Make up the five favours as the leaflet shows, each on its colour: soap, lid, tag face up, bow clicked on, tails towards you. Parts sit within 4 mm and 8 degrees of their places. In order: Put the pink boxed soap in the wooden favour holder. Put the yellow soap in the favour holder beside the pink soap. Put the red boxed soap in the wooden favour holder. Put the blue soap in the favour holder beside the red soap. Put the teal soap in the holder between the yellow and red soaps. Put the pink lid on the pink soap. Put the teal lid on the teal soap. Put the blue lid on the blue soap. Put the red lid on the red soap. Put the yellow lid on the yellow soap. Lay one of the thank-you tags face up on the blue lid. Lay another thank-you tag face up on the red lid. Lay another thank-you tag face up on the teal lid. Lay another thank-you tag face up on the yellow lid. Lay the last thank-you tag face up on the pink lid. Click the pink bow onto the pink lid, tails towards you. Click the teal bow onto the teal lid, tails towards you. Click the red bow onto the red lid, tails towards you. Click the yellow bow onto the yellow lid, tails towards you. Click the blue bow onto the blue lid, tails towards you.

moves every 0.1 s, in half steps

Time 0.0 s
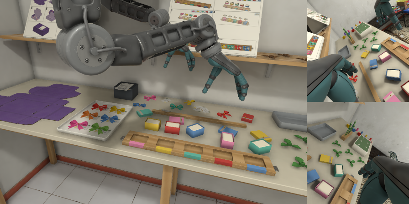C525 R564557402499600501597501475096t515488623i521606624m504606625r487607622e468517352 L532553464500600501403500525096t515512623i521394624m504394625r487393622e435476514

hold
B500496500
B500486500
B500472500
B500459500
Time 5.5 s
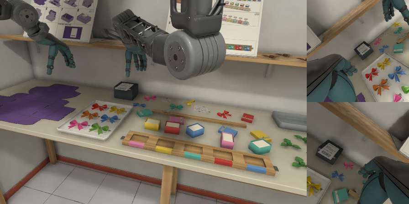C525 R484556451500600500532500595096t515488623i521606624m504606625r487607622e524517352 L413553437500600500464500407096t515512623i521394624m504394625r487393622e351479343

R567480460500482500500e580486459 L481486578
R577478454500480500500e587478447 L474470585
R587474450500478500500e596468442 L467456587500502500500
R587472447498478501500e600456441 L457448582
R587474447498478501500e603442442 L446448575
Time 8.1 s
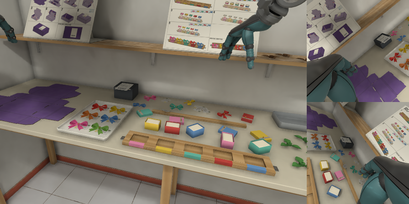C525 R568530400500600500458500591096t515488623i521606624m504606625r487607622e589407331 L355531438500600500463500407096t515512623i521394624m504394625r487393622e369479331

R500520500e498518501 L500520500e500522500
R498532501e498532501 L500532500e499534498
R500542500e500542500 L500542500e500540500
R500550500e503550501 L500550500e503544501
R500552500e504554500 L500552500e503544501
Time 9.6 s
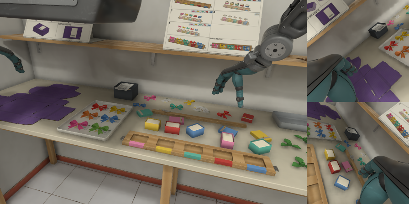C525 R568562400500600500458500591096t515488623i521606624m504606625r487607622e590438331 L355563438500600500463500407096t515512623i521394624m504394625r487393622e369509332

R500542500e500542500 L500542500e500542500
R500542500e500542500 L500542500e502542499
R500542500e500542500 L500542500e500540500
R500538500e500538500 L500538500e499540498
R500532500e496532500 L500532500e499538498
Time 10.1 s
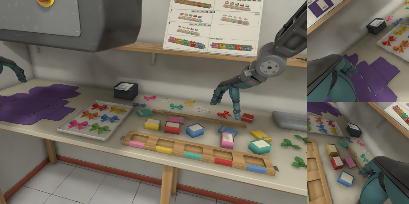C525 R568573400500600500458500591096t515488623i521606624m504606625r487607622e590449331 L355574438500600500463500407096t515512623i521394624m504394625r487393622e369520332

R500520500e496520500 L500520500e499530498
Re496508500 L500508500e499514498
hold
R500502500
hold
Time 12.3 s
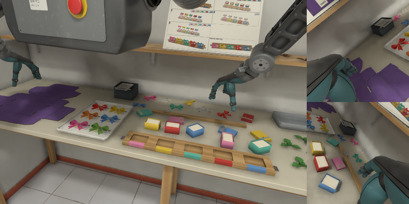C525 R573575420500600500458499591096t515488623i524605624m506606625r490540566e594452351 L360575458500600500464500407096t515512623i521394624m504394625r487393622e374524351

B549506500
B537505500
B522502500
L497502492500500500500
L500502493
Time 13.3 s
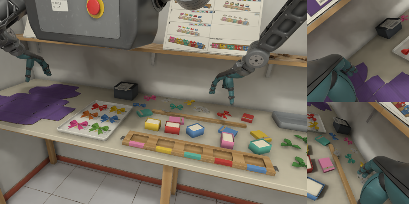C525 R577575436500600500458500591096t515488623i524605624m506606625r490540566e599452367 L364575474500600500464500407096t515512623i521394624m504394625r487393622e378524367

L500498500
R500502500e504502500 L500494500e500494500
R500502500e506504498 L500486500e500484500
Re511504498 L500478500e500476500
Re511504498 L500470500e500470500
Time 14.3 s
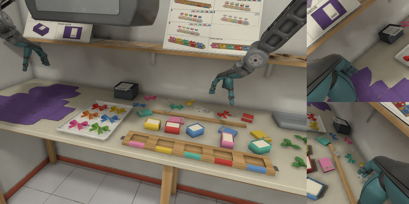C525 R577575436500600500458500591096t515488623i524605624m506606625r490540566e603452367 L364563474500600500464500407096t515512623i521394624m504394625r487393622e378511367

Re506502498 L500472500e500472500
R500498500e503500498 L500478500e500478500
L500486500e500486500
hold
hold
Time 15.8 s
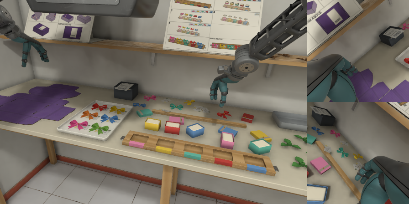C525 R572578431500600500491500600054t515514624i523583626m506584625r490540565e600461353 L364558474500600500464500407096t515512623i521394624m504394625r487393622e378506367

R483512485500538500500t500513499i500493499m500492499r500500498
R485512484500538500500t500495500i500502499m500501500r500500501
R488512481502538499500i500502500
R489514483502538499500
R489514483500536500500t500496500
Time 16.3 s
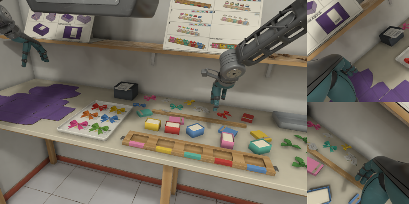C525 R568582427500600500526499596058t515511624i523584625m506584625r490540566e600466354 L364558474500600500464500407096t515512623i521394624m504394625r487393622e378506367

R491514482500536500500
R495514484500538500500
R495516484500538500500
R497516483500538500500
R499514484500536500500
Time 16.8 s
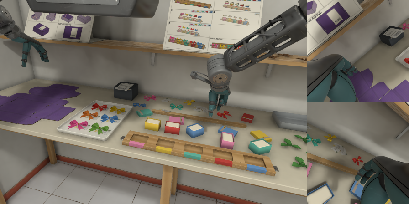C525 R567585422500600501558500582059t515510624i523584625m506584625r490540566e601473357 L364558474500600500464500407096t515512623i521394624m504394625r487393622e378506367

R500514486500536500500
R502516485500538500500
R503518486500538500500
R506516487500536500500
R509516487498538501500
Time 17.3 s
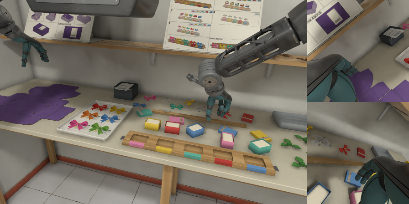C525 R568590418500600501582500557059t515510624i523584625m506584625r490540566e601481361 L364558474500600500463500407096t515512623i521394624m504394625r487393622e378506367

R510518486498538501500
R510518486499538498500
R510518486499536498500
R513516487500536500500
R518516487500538500500
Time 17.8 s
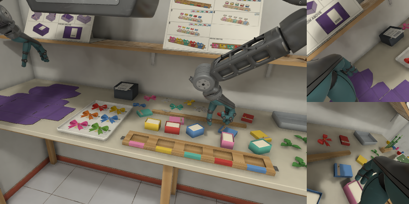C525 R571594415500600500597500526059t515510624i523584625m506584625r490540566e600487364 L364558474500600500464500407096t515512623i521394624m504394625r487393622e378506367

R519518488500538500500
R517520489500538500500
R520520487500538500500
R523518488500536500500
R526518488500536500500
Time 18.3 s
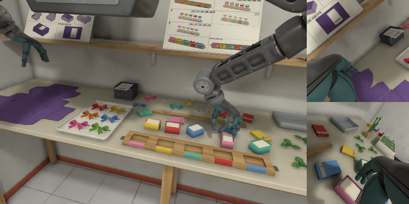C525 R577600411500600500600500491059t515510624i523584625m506584625r490540566e599491366 L364558474500600500464500407096t515512623i521394624m504394625r487393622e378506367

R525518491500536500500
R522516491500532500500
R521512492500528500500
R513508494500516500500
R504502500500506500500
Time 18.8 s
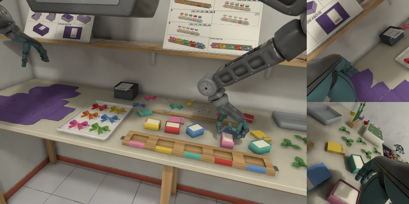C525 R581603409500600500595500468059t515510624i523584625m506584625r490540566e599493367 L364558474500600500464500407096t515512623i521394624m504394625r487393622e378506367

hold
hold
R503504508500498500500
R507508515500496500500
R507516515500496500500
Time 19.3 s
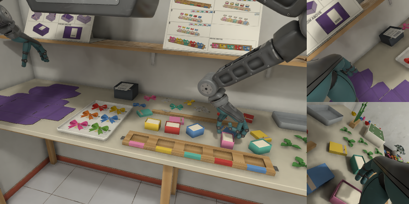C525 R582604411500600500595500469059t515510624i523584625m506584625r490540566e599494368 L364558474500600500464500407096t515512623i521394624m504394625r487393622e378506367

R505524511498496501500
R500528504
R501526502t500506500i500495500m500496500
R500520500
R500514500i500495500m500495500
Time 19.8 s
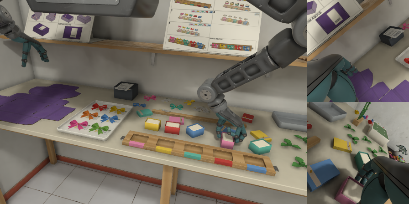C525 R582610412499600500596500470051t515515624i523580625m506580625r490540566e597498370 L364558474500600500463500407096t515512623i521394624m504394625r487393622e378506367

Rt500504500i500495500m500496500
Rt500504500i500495500m500496500
R502500499i500495500m500496500
Rt500504500i500498500m500496500
Rt500499500i500501500m500496500
R498498501t500504500i500498500m500499500
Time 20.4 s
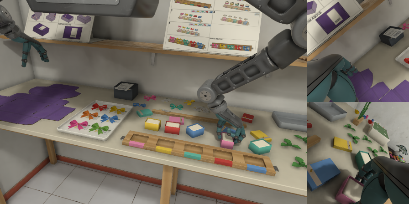C525 R583611412499600500596500471043t515517624i524576626m506576625r490540566e597498370 L364558474500600500464500407096t515512623i521394624m504394625r487393622e378506367

R493484500500496500500t500511498i500494499m500497499r500501498
R483470499502492499500t501518496i499490498m500494498r500500497
R464464499500482500500m500493498
R442466499500470500500t501517497i499490498m500491498r500500497
R428470498500464500500r500500497
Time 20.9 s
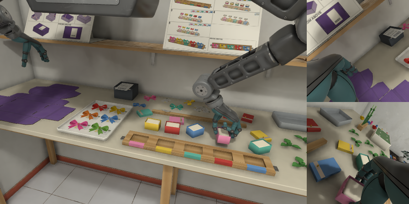C525 R575604412500600500599500484041t515519624i524575625m506575625r490540563e597496368 L364558474500600500463500407096t515512623i521394624m504394625r487393622e378506367

R425472498500462500500
R423476499500462500500t502518497r500500497
R425478500500462500500
R426484499500462500500e490522511
R425492498500462500500r500501497
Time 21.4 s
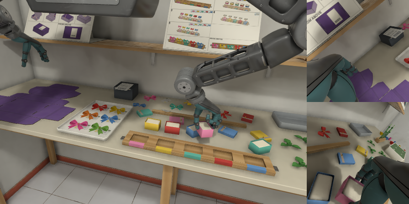C525 R555598412500600500598500519041t515519624i524574625m506575625r490541559e596500368 L364558474500600500463500407096t515512623i521394624m504394625r487393622e378506367

R426498499500462500500
R425502498500462500500
R425506498500462500500r500501499
R425508498500462500500
R425510498500462500500e478536521
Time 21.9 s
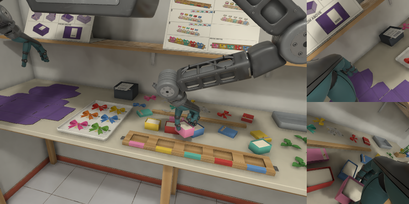C525 R535598411500600500586500552041t515519624i524574625m506575625r490542556e590510371 L364558474500600500463500407096t515512623i521394624m504394625r487393622e378506367

R426510499500462500500
R427508501500462500500
R425510498498462501500
R424510496498462501500
R423510499500462500500e472532527
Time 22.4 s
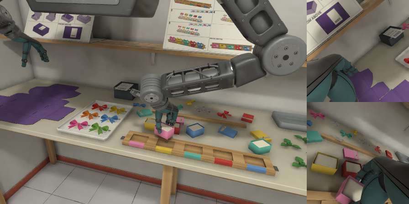C525 R515601411500600499562500578041t515519624i524574625m506575625r490542556e583520376 L364558474500600500464500407096t515512623i521394624m504394625r487393622e378506367

R426508499500462500500e473530532
R427508501501462502500e473528529
R432510498500464500500e473526524
R437508497500468500500e473522524
R452506499498476501500
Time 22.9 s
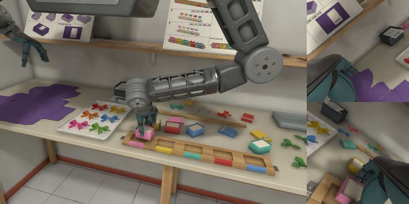C525 R498603411501600500535500594041t515519624i524574625m506575625r490542556e575527384 L364558474500600500464500407096t515512623i521394624m504394625r487393622e378506367

R469504500498484501500
R486502500500492500500
hold
hold
hold
R502504499
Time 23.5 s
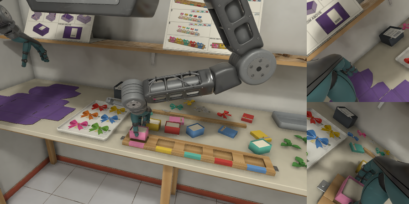C525 R492604411501600500526500597041t515519624i524574625m506575625r490542556e573529386 L364558474500600500464500407096t515512623i521394624m504394625r487393622e378506367

R503508498
R503512498498500501500
R502512499
R500512500
R498510501
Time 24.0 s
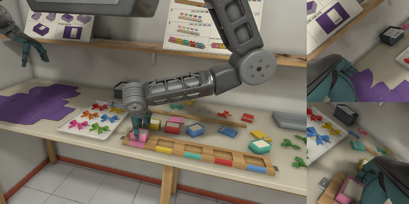C525 R493607410500600499526501597041t515519624i524574625m506575625r490542556e573529385 L364558474500600500464500407096t515512623i521394624m504394625r487393622e378506367

hold
R500500500
hold
hold
R500504500
R500510500t501513497i499493499m500494498r500501500
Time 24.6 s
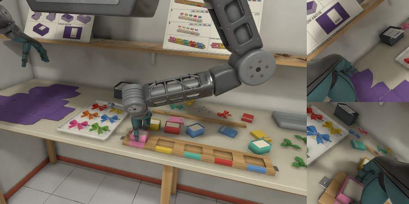C525 R493608410500600499526501597041t515519624i524574625m506575625r490542556e573529385 L364558474500600500463500407096t515512623i521394624m504394625r487393622e378506367

Rt500505500i500498500m500498500
Rt500499500i500501500m500501500r500499500
Rt500497500i500503500m500503500r500499500
Rt500495500i500505500m500505500
Rt500493500i500508500m500508500r500499504
Rt500495500i500505500m500505500r500499505
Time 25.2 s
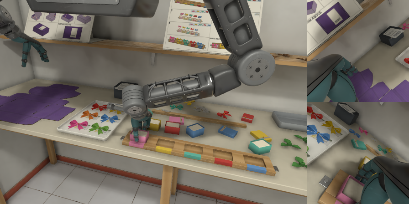C525 R493609410500600499526501597049t515514624i524578625m506579625r490542556e573529385 L364558474500600500464500407096t515512623i521394624m504394625r487393622e378506367

Rt500498500r500500507
Rr500499506
Rr500499505
R500498500
R501486502
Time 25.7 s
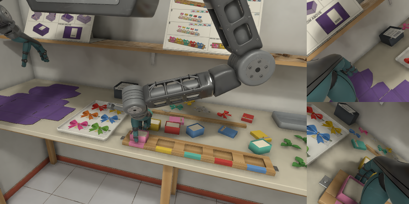C525 R492609410500600499526501597056t515511624i524582625m506583625r490540565e573529385 L364558474500600500463500407096t515512623i521394624m504394625r487393622e378506367

R502472503t500499500i500501500m500501500
R511464517500502500500e517488508
R521466534e523482514
R534480554500504500500t500499500e528476518
R543492568500506500500e529474520
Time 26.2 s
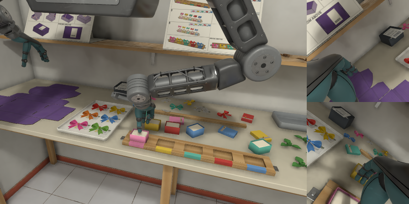C525 R497601417500600499527501596058t515510624i524583625m506584625r490540566e578525387 L364558474500600500463500407096t515512623i521394624m504394625r487393622e378506367

R546500573e526474519
R542504570503504501500e523476518
R536506557503504501500
R529506546500504500500
R520504532
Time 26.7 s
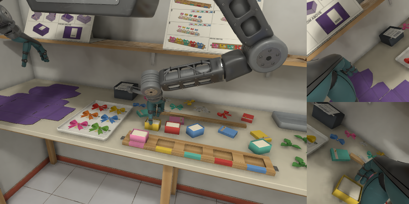C525 R506602433500600500531500595058t515510624i524583625m506584625r490540566e583520391 L364558474500600500463500407096t515512623i521394624m504394625r487393622e378506367

R513502520500502500500
R506500510
hold
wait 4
R499502498
hold
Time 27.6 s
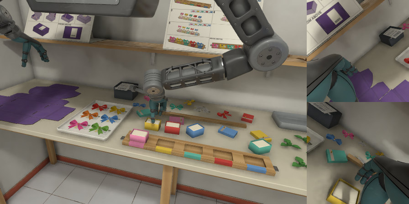C525 R509603436500600500532500595058t515510624i524583625m506584625r490540566e583519392 L364558474500600500464500407096t515512623i521394624m504394625r487393622e378506367

hold
hold
R492502503500496500500
R485506507500492500500
R485516507500492500500
R490524504
